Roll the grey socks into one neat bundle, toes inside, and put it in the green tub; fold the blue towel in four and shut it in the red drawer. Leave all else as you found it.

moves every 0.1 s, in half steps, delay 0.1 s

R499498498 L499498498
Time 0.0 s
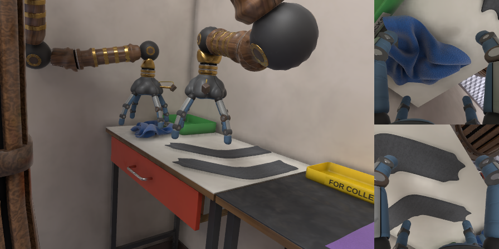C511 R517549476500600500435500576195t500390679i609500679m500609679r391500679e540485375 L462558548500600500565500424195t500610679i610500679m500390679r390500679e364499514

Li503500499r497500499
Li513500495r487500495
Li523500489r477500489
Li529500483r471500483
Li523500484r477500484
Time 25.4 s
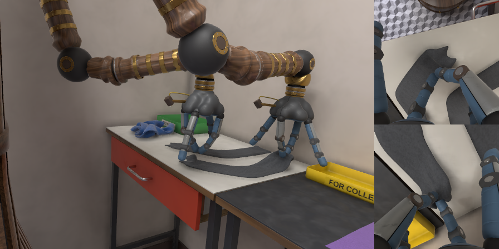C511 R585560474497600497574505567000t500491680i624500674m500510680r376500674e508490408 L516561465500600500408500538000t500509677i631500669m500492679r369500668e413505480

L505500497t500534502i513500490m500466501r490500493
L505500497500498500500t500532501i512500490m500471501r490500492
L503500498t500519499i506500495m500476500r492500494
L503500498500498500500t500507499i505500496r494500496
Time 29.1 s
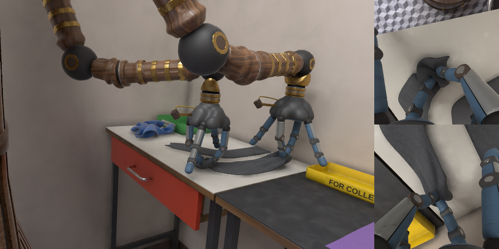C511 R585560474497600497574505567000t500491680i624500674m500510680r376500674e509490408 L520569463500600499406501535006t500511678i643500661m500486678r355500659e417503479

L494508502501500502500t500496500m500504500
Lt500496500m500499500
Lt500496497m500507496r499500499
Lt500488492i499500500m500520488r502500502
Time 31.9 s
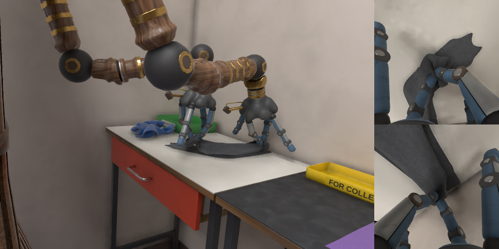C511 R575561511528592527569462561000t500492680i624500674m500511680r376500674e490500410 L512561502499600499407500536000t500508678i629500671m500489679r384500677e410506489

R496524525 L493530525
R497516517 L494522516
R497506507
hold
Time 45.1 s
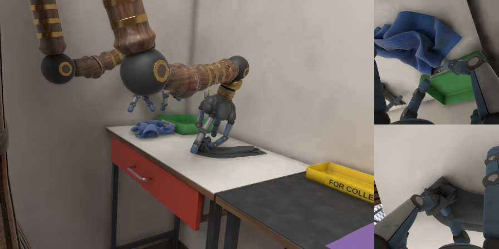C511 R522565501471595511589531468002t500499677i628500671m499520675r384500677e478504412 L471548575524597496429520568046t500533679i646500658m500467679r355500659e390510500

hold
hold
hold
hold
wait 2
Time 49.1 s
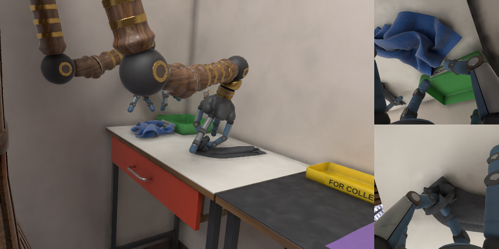C511 R521564501471595511590531468008t500491676i634500668m499519673r373500671e477505412 L471548575524597496430520568046t500533679i646500658m500467679r355500659e390510500

R494490499t500477501r486500490
R497470500t500486500i510500491m500511502r489500491
R502450499499500498500t500493500i509500492m500503501
R499446498497500492500
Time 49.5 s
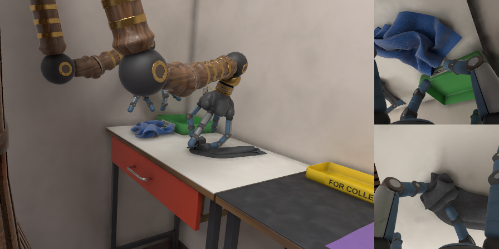C511 R521560502471595511590531468068t500458678i641500662m500545679r356500659e477505412 L471548575524597496430520568046t500533679i646500658m500467679r355500659e390510500

R493456500496500483500t500499500i505500496
R483468504492502469500
R477476506490502458500i500500499
R473482507489500454500
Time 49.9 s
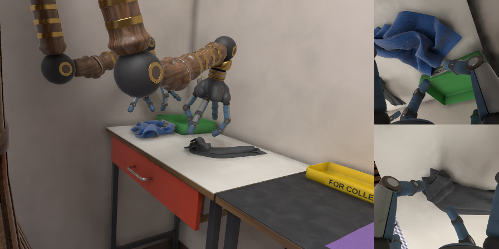C511 R519551502489599507593513466070t500455679i646500657m500545679r354500658e474505411 L471548575524597496429520568046t500533679i646500658m500467679r355500659e390510500

R473486510490500451500
R473496510487502450500i501500500
R474504509485502452500
R474514509484502453500
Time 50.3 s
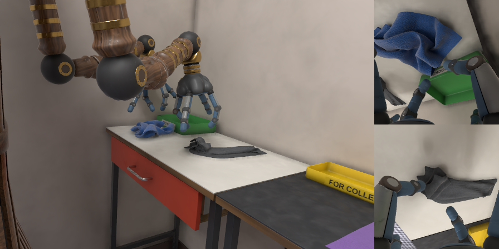C511 R515549504525597498591476465070t500455679i647500656m500545679r354500658e465508410 L470548575524597496430520568046t500533679i646500658m500467679r355500659e390510500

R473522510482502451500
R473524510482502451500
R476522507486502456500
R485514503490500473500
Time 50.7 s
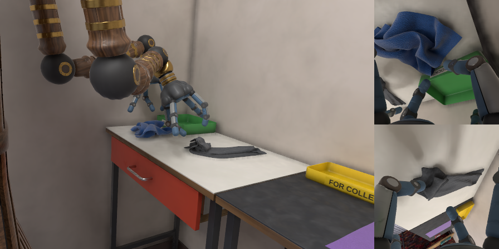C511 R510553506557581485575441469070t500455679i645500658m500545679r354500658e461508413 L471548575524597496429520568046t500533679i646500658m500467679r355500659e391510500

hold
hold
hold
hold
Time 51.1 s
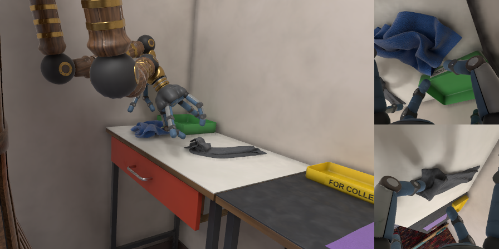C511 R509554507563575483570435471070t500455679i645500658m500545679r354500658e461508414 L471548575524597496430520568046t500533679i646500658m500467679r355500659e391510500

hold
R502518496497498502500t500504500m500494500
R504538492493496505500
R505542489492496503500t500504500m500494499
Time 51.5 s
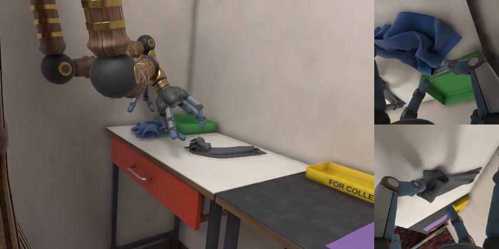C511 R510557506562576482571435473066t500457679i645500658m500542679r354500658e461508415 L470548575524597496430520568046t500533679i646500658m500467679r355500659e391510500

R504536492495496503500t500504500m500494499
R503528493497498502500t500504500m500495500
R501520494t500504500m500496500
R502512496t500503500m500496500
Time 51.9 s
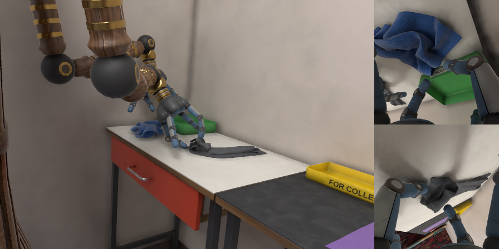C511 R511565505562576480573435477052t500465678i645500658m500536679r354500658e461508415 L471548575524597496430520568046t500533679i646500658m500467679r355500659e391510500

R507508495t500501502m500495500
R510508493t500500502m500495500
R510508493t500500502m500495500
R510506493t500500502m500495500
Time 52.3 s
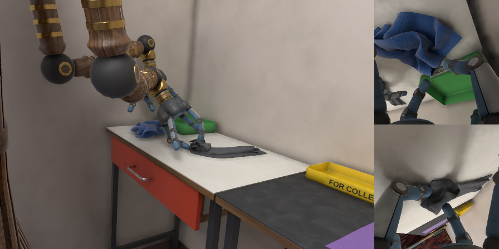C511 R512566505561577480573436477039t500472676i645500658m500531679r354500658e461508414 L470548575524597496430520568046t500533679i646500658m500467679r355500659e391510500

R508506494t500500502m500495500
R508508494t500500502m500495500
R508508494t500500503m500495500
R508506494t500499503m500495500
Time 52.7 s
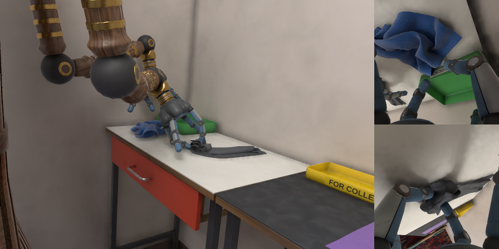C511 R514567504561577480573436477027t500478676i645500658m500525679r354500658e461508414 L470548575524597496430520568046t500533679i646500658m500467679r355500659e391510500

R508508494t500499503m500495500
R510508493t500500503m500495500
R509508491t500500503m500494500
R505508494t500500503m500494500
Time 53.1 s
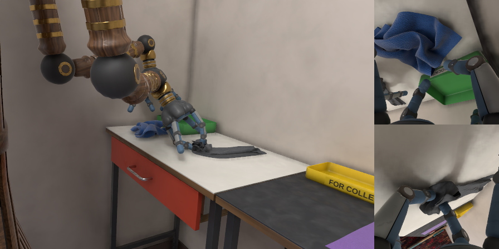C511 R515568504561576480573436477016t500484676i645500658m500520679r354500658e461508414 L470548575524597496430520568046t500533679i646500658m500467679r355500659e391510500

R504506495t500500502m500494499
R504504495t500500502m500493499
R504500495502498503500t500501502m500493499
R511484492506494518500t500501502m500493499
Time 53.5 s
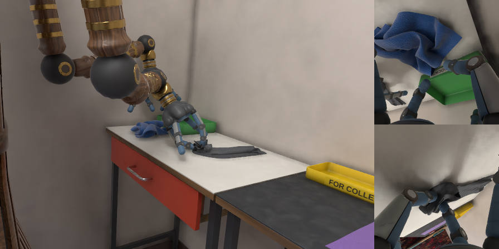C511 R516569503561577481573436477008t500488677i645500658m500516680r354500658e461508414 L470548575524597496430520568046t500533679i646500658m500467679r355500659e391510500

R522466487508492531500t500503501m500498498
R530458486509488537500t500506500
R531462485511486539500t500507499
R532470487508484539500t500507499
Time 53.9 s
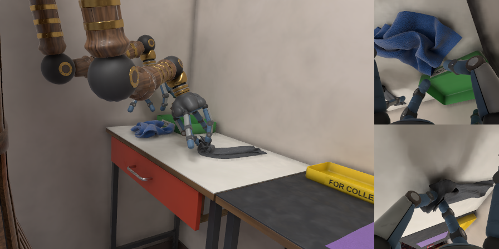C511 R520563502543590490588456480007t500490680i645500658m500516680r354500658e461509409 L471548575524597496430520568046t500533679i646500658m500467679r355500659e391510500

R536476489505480538500t500508500
R539482489504480537500t500509496i499500500m501488494r502500501e552490507
R542490490504482537500t500516489i496500503m501475486r506500505e560486509
R544500489502480538500t500523482i493500505m501464477r508500506
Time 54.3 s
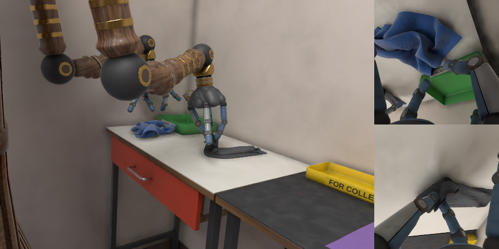C511 R528558500517599498598483493004t500494681i643500660m499518681r356500659e468508409 L471548575524597496430520568046t500533679i646500658m500467679r355500659e391510500

R544508493501478536500t500526481i493500505m501462474r508500506
R544516496499480537500i495500504r508500506
R542522497498482536500i498500502r508500505
R539526497499486533500i499500500r508500505
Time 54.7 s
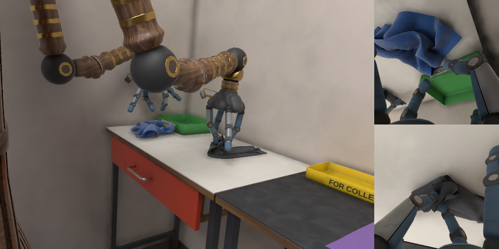C511 R537561499489599498599511509003t500492681i630500670m499514679r365500666e483502414 L471548575524597496429520568046t500533679i646500658m500467679r355500659e390510500

R532528497498490528500r508500505
R518516497499494516500i498500501r508500505
Ri493500504r507500504
Ri492500504r508500504
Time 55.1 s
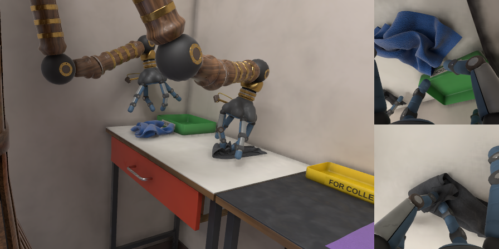C511 R542566499472596495595528515003t500492681i629500671m498514679r374500672e495495420 L471548575524597496429520568046t500533679i646500658m500467679r355500659e390510500

Rr507500504
Ri495500502r506500503
Ri495500502r505500503
R497500500t500518486i501500500m502473481r498500499
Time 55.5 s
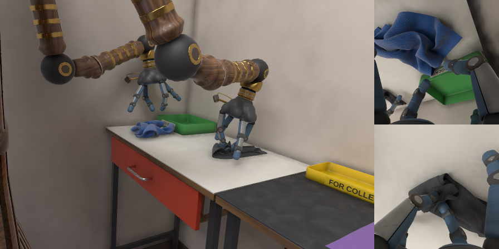C511 R542566499473596496595527515003t500492681i620500675m498514679r382500676e495495420 L471548575524597496430520568046t500533679i646500658m500467679r355500659e390510500

R494498499t500494496i514500492m502499494r486500492
R492496496t500470499i517500490m502525500r478500487
R492496496t500465500i516500489m502527500r478500486
R493494497t500469501i515500488m501532503r483500488
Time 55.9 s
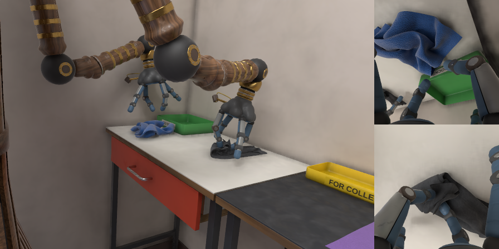C511 R541566498473596496595527515029t500475679i632500668m500523677r367500667e494495420 L471548575524597496430520568046t500533679i646500658m500467679r355500659e390510500

R493494497t500487499i512500491m500516501
R496480498t500497499i507500495
R502458499t500501500i503500498r499500499
R502448499500502497500
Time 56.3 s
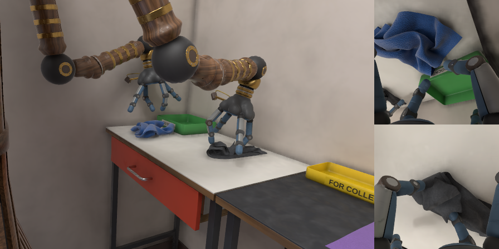C511 R540562498473596496595527515071t500454678i646500658m500545678r354500658e493496419 L471548575524597496430520568046t500533679i646500658m500467679r355500659e390510500

R496454498501502494500m500499500
R490464497500504483500r498500498
R485474496501508467500
R478480493503510459500
